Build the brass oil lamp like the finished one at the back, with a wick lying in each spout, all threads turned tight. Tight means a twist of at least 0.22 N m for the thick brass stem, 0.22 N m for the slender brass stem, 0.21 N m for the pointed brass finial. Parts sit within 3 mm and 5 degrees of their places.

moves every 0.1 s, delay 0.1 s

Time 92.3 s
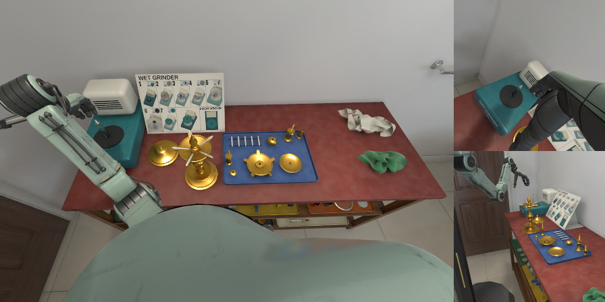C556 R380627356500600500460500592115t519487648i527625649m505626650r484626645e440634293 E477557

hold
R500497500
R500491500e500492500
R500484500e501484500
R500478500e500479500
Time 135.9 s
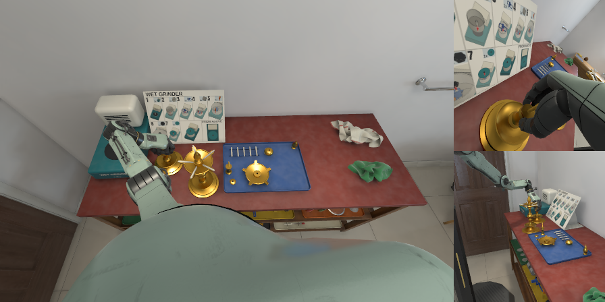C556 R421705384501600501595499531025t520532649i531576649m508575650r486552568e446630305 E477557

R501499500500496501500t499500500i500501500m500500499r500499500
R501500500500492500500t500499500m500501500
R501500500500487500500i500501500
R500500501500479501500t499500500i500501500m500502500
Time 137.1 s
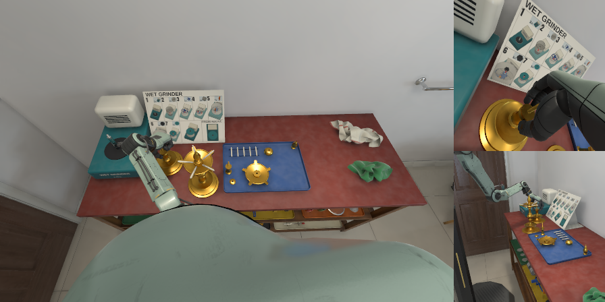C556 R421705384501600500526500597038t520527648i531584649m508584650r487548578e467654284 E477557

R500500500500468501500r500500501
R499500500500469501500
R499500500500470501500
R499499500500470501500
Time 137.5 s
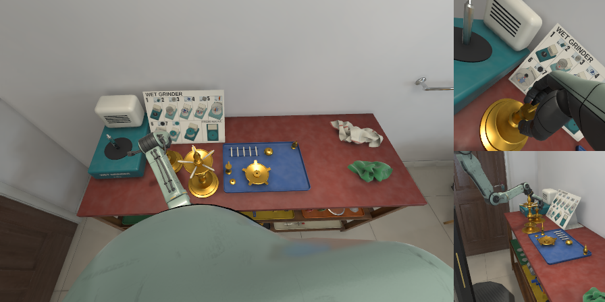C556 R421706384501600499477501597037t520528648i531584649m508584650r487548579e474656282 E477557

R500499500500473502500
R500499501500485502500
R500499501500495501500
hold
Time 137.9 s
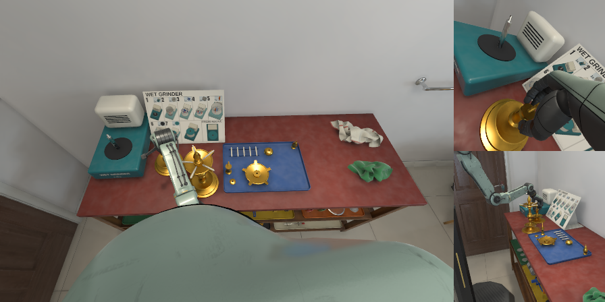C556 R420705384500600500444500583037t520528648i531584649m508584650r487548580e477656284 E477557

hold
Rt500501500m500498500
Rt500504500i500497500m500495500
hold
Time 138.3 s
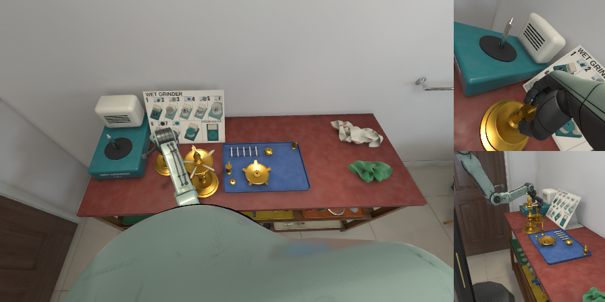C556 R420705384500600500443500582036t520528648i531584649m508584650r487548580e477656285 E477557

Rm500495500
Rt500498500i500497500m500495500
Ri500497500m500495500
Ri500497500m500499500
Ri500497500m500501499
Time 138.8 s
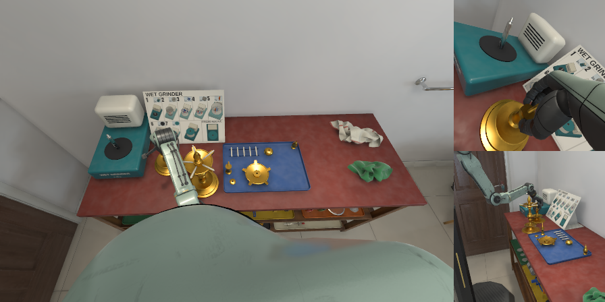C556 R420705384500600500443500582030t519529648i531579649m508577650r487548580e477656285 E477557

Ri500497500
R500500499i500499501m500501500
Rt500506499i499499499m500496499r500500499
Rt501512498i499496498m500493498r500500497
Rt501515497i499494498m500492497r500500496
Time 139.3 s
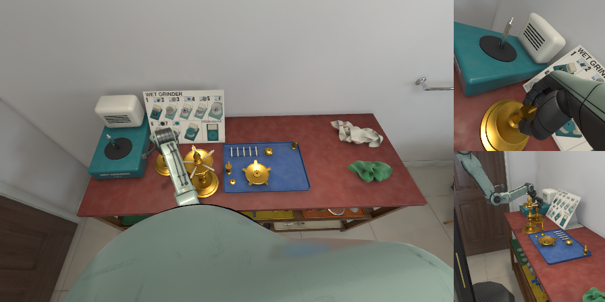C556 R420705384500600500443500582027t520531648i531577649m508577649r487548579e477656284 E477557

Rt501510498i499495499m500494498
R500499500500503500500t501511498m500493498r500500496
R501499500500514500500i499495499
R501500500500524500500r500500497
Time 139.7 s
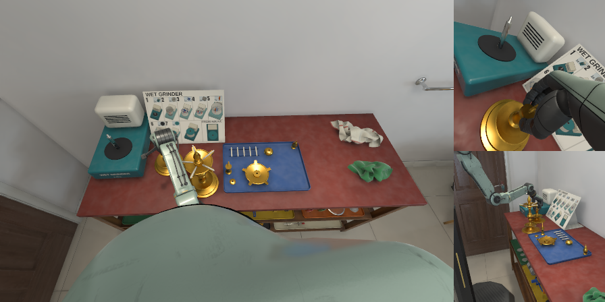C556 R420705384500600499447500585026t520532648i530577649m508577649r487548574e477656284 E477557

R501500500501528500500t500512497r500501497
R501500500500530499500i499494498m499492497r500501497
R501500500500531499500r500501497
R501500500500531500500r499501497
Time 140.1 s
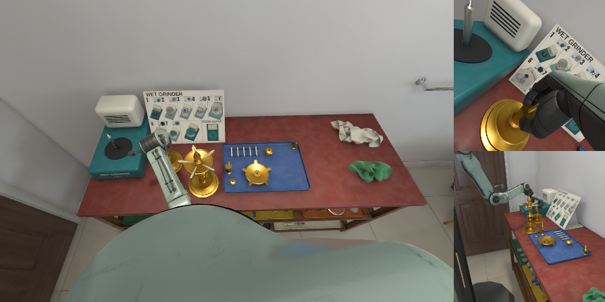C556 R421706384500600500488500599025t520532648i530577649m508576649r487549571e474657282 E477557

R501500499500531500500
R502499499500533499500
R502499499500534499500r500502499
R501500499500534500500
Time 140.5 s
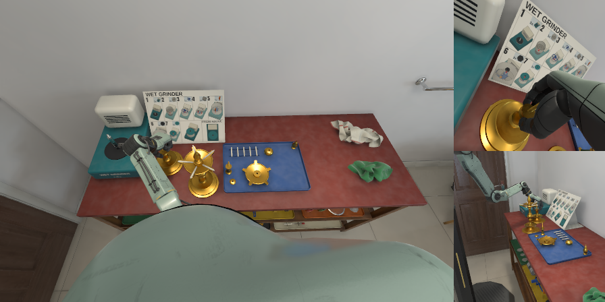C556 R421706384500600501543500590025t521532648i530577649m508576649r486550568e464652286 E477557

R501499499500534500500
R502499499499534500500
R502499499499533500500
R501499499499530500500
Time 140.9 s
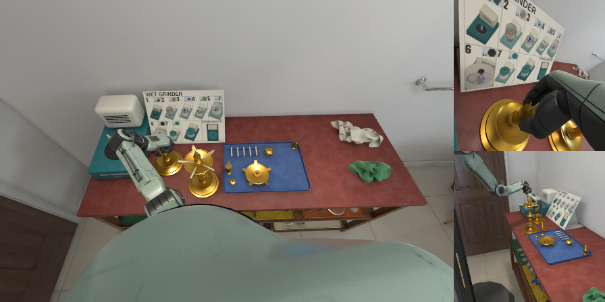C556 R421706384499600501578500562025t521532648i530576649m508575649r486552567e456645293 E477557

R501499499499527500500
R502499498499520500500
R501499498499509500500
Rt498513497i500495499m500495498
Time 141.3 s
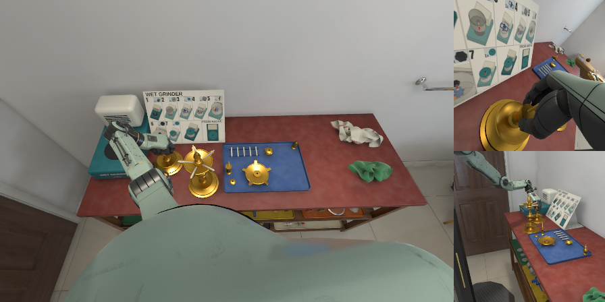C556 R421706384500600501595500531025t521532648i530576649m508575649r486552567e447632304 E477557

R501499499500500500500
hold
R501499499
Rt499507498i499498499m500497499
R501499499499497501500t500499500i499500500m500499500
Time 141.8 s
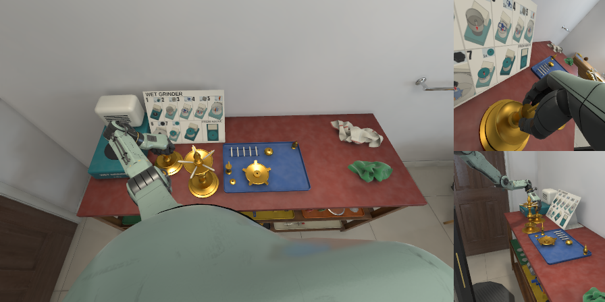C556 R421706384500600501595499530025t521532648i531576649m508575649r486552567e446630305 E477557

R501499499499493501500i500501500m500501500
R501499499500489500500
R500500499500482500500t499500500i500501500m500502500
R499500500500474501500t499500500i500501500m500502500
